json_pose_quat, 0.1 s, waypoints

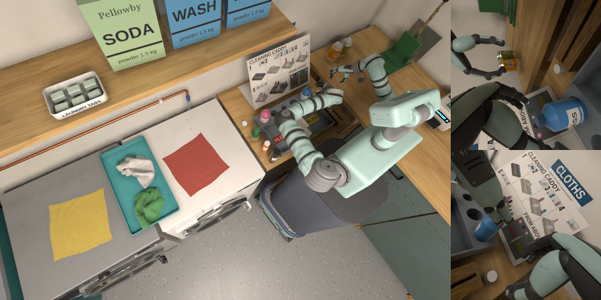R 398 -342 184, 0 0 -100, 94 34 0, 45, tips 12 10 104, 18 68 105, 3 68 105. L 425 -207 159, 64 17 -75, -26 97 0, 70, tips 13 2 105, 18 -80 106, 3 -80 106. Base. Camera 72 708 1234, 29 -26 -92, -58 -81 4
{"right": {"position": [0.398, -0.342, 0.184], "rotation": [0.001, -0.574, -0.819, -0.002], "gripper": 0.045, "thumb": [0.012, 0.010, 0.104], "index": [0.018, 0.068, 0.105], "middle": [0.003, 0.068, 0.105]}, "left": {"position": [0.425, -0.207, 0.159], "rotation": [0.351, -0.122, 0.927, 0.044], "gripper": 0.070, "thumb": [0.013, 0.002, 0.105], "index": [0.018, -0.080, 0.106], "middle": [0.003, -0.080, 0.106]}, "base": [0.000, 0.000, 0.000]}

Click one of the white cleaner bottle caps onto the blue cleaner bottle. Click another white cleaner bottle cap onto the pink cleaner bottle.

{"right": {"position": [0.403, -0.341, 0.177], "rotation": [0.002, -0.520, -0.854, -0.002], "gripper": 0.046, "thumb": [0.013, 0.010, 0.104], "middle": [0.003, 0.069, 0.105]}, "left": {"position": [0.429, -0.148, 0.190], "rotation": [0.312, -0.123, 0.941, 0.041], "thumb": [0.013, 0.003, 0.104], "index": [0.018, -0.081, 0.106], "middle": [0.003, -0.081, 0.105]}}
